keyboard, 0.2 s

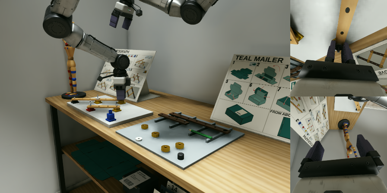R -128 -60 1193, -35 93 13, -50 -6 -86, 94. L -121 284 1089, 1 100 0, 8 0 100, 20. Camera 336, 0 25 97, 100 1 0

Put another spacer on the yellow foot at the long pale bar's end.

L> z10
